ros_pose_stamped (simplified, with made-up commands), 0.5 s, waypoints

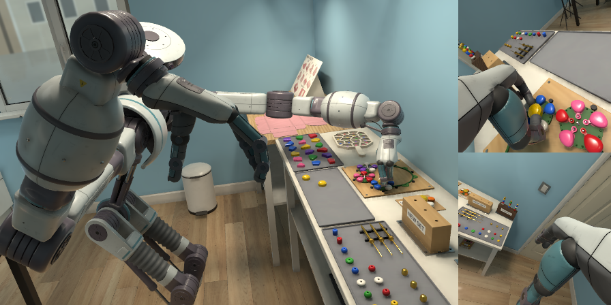R 475 -702 1300, 0 0 -100, 100 0 0, 119, tips 21 -14 152, 30 130 154, 6 130 155. L 903 15 877, 0 0 -100, 19 98 0, 13, tips 27 -35 134, 26 -80 135, 9 -56 79. Camera 611 -1231 1546, -19 91 -37, 98 15 -13
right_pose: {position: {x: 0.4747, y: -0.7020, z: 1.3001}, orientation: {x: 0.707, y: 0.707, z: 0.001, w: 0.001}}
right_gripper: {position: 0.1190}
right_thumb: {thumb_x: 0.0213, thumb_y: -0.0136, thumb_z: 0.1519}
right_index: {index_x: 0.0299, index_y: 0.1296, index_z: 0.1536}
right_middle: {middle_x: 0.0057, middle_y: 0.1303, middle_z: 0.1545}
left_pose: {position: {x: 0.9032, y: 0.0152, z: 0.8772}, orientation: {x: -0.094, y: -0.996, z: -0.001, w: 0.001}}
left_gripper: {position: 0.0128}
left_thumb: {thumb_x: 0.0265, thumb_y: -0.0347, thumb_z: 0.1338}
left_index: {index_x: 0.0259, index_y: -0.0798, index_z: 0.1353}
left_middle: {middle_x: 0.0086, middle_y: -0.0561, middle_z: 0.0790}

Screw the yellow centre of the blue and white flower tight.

right_pose: {position: {x: 0.4754, y: -0.7025, z: 1.2996}, orientation: {x: 0.707, y: 0.707, z: 0.001, w: 0.001}}
right_thumb: {thumb_x: 0.0212, thumb_y: -0.0135, thumb_z: 0.1519}
right_index: {index_x: 0.0300, index_y: 0.1295, index_z: 0.1536}
right_middle: {middle_x: 0.0057, middle_y: 0.1302, middle_z: 0.1545}
left_pose: {position: {x: 0.9028, y: 0.0126, z: 0.8748}, orientation: {x: -0.194, y: -0.981, z: -0.002, w: 0.004}}
left_gripper: {position: 0.0000}
left_thumb: {thumb_x: 0.0247, thumb_y: -0.0455, thumb_z: 0.1296}
left_index: {index_x: 0.0269, index_y: -0.0711, index_z: 0.1322}
left_middle: {middle_x: 0.0086, middle_y: -0.0561, middle_z: 0.0798}
